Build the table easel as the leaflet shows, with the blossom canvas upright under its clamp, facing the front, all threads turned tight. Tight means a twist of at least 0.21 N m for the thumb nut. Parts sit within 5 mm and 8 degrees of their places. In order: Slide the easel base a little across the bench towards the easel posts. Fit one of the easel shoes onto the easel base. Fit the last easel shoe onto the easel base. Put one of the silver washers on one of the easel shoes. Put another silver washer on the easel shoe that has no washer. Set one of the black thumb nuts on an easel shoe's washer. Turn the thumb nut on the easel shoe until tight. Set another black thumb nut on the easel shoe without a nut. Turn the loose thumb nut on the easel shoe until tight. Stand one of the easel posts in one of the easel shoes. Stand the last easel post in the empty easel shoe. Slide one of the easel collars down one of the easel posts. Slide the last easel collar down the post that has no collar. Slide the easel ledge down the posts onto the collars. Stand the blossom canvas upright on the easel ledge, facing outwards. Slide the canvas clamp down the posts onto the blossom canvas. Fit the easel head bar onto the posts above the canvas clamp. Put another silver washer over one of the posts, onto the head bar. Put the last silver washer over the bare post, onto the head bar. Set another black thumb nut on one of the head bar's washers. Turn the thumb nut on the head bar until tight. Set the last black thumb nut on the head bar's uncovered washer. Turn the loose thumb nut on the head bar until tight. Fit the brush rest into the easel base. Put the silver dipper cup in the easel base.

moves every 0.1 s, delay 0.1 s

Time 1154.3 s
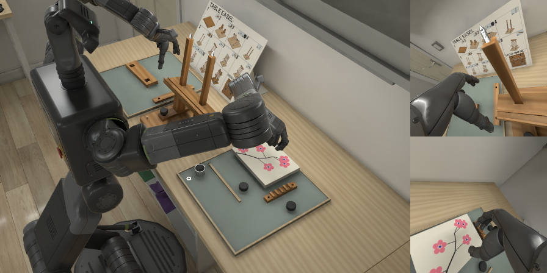C544 R546719468499600500588500453049t515515625i524579625m506578625r490540566l479539559e516642407 L459699561500600500452500412096t515511624i524396625m506396625r490460566l478461560e381638581

hold
B497497500
L499499499 B487490500
B474480499
B463472499
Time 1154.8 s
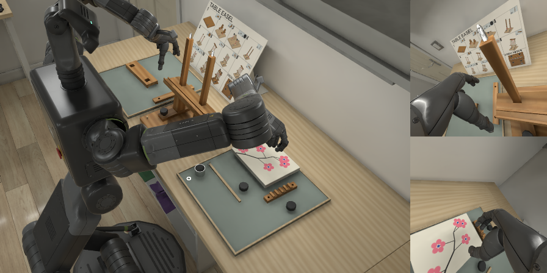C544 R546720466499600499588500453049t515515625i524579625m506578625r490540566l479539559e516642405 L459700559499600499452499412096t515511624i524396625m506396625r490460566l478461560e381638579

B459468499
B462471499
B471478499
B486489499
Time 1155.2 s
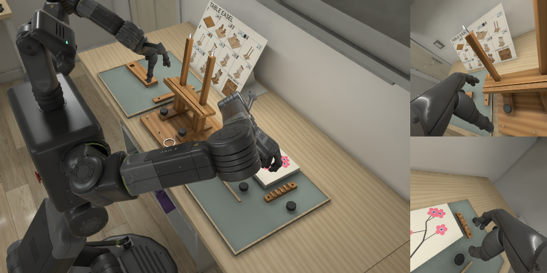C544 R537719443500600500588500452049t515515625i524579625m506578625r490540566l479539559e509642386 L450698536500600501452501413096t515511624i524396625m506396625r490460566l478461560e374638561

hold
hold
hold
hold
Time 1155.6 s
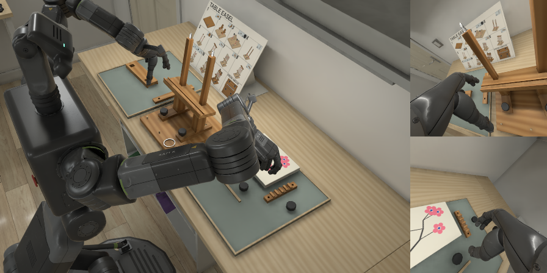C544 R538720444499600499588500452049t515515625i524579625m506578625r490540566l479539559e507642383 L451700538499600499452499412096t515511624i524396625m506396625r490460566l478461560e372638557

hold
hold
hold
hold
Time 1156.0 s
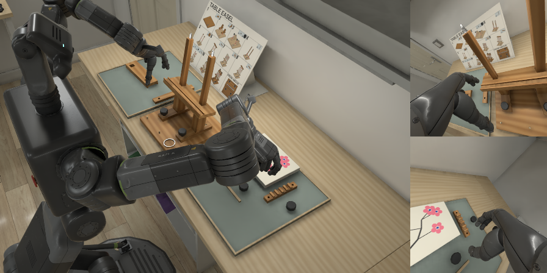C544 R537719442500600500588500452049t515515625i524579625m506578625r490540566l479539559e507642382 L450699536500600500452500412096t515511624i524396625m506396625r490460566l478461560e373638557

hold
hold
hold
R505500503504502502500t500496500i500504500m500505500 L506498492499499500500
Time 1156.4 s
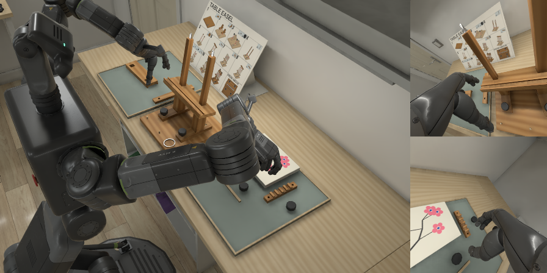C544 R537719443499600499588500452049t515515625i524579625m506578625r490540566l479539559e507642382 L451699537500600500452499412096t515511624i524396625m506396625r490460566l478461560e373638557

R511501508508505504500t500490500i500510500m500511500 L514497485498498499500
R516503511513509507500t500485500i500515500m500515500 L521492477497496499500
R518503511516511509500t500483500i500516500m500517500 L523486471496495499500
R517503510518512510500t500484499i499515500m500516500 L524476463495493498500
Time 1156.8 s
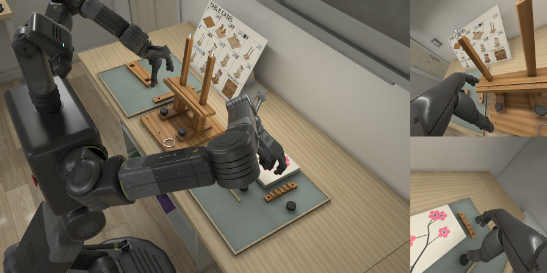C544 R541720447494599511584511446074t515503625i524591626m506591626r490540566l479539559e508644381 L456698531500600497455497411096t515511624i524396625m506396625r490460566l478461560e379635555

R515502509519513511500 L525471457493491497500e538474477
R513502508519513511500 L528469454492489497500e539473473
R513501508520513511500i500501500 L533471455490487497500
R513503509519513510500 L538478457489486497500
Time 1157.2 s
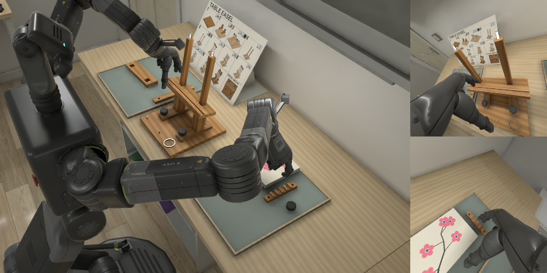C544 R547721451484592537570537439096t515490624i523604625m506604626r490540566l479539559e509650377 L467687514504599488466490407096t515511624i524396625m506396625r490460566l478461560e393626548

R513504509517512509500 L542485461488484496500
R512506510514510507500e502511498 L546495465487483495500
R510506509511507506500 L549502470486482494500
R506507506508505504500 L550512476485482494500
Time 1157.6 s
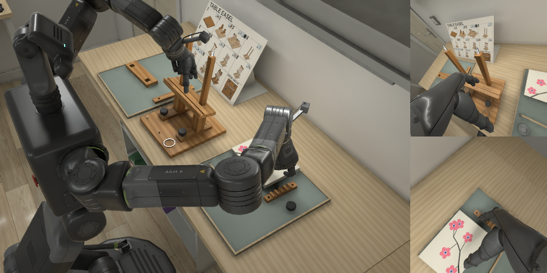C544 R552723456481580558556557440096t515490624i523604625m506604626r490540566l479539559e510655375 L484683499513596475485477404096t515511624i524396625m506396625r490460566l478461560e410623537

R503507504506504503500 L551519481485481495500
R501505502 L551526485485482495500e537523482
L550531489486482495500
L548535493488484494500
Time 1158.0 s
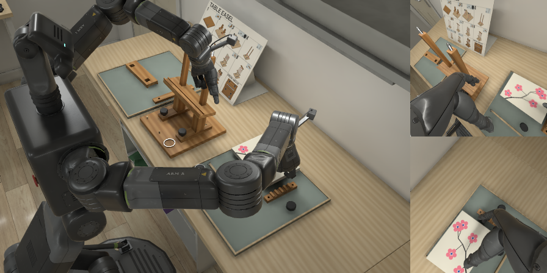C544 R554726457481575564551563441096t515490624i523604625m506604626r490540566l479539559e510658374 L504690491526588461506459409096t515511624i524396625m506396625r490460566l478461560e425630529

R498499500500500500500 L546539495489485495500
L544543498490487495500
L541545500491488496500
R498498500 L537548502492490496500
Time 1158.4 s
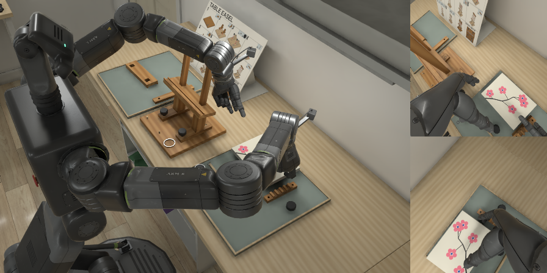C544 R554726457481575564551563441096t515490624i523604625m506604626r490540566l479539559e510658374 L523705488539581455521445419096t515511624i524396625m506396625r490460566l478461560e437642523

L531548502494491497500
Re500500500 L521542502496494498500e514540489
L511531502497496498500e509534495
L503517502e502522501
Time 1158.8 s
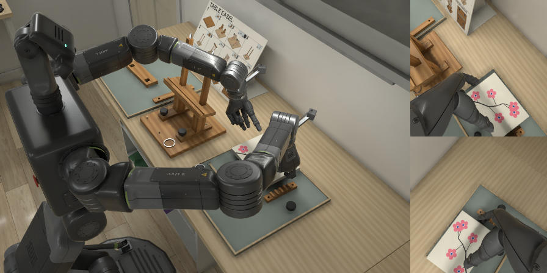C544 R554726457481575564551563441096t515490624i523604625m506604626r490540566l479539559e510658374 L534722488545576453527438426096t515511624i524396625m506396625r490460566l478461560e445657517

hold
hold
hold
hold
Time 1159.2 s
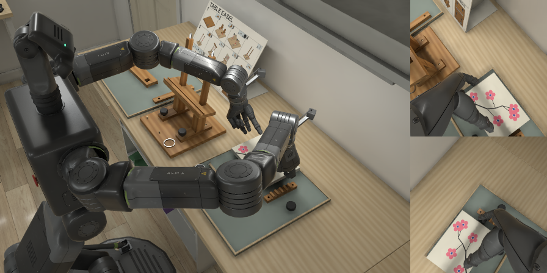C544 R554726457481575564551563441096t515490624i523604625m506604626r490540566l479539559e510658374 L535725489547575453527437427096t515511624i524396625m506396625r490460566l478461560e445663517

hold
hold
R497498502 L498499502
hold
hold
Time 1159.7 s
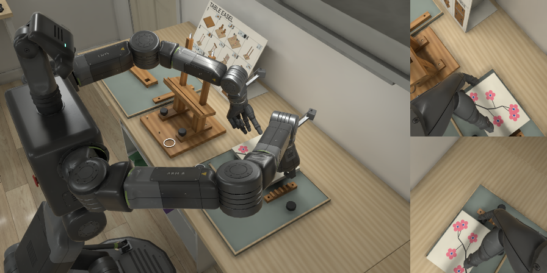C544 R554726457481575564551563441096t515490624i523604625m506604626r490540566l479539559e510658374 L535725489547575453527437427096t515511624i524396625m506396625r490460566l478461560e445663517

hold
hold
R499508500 L497508500500499500500e501509500
R499518501 L497518500e502519500
R498526501 L497525500e501527501
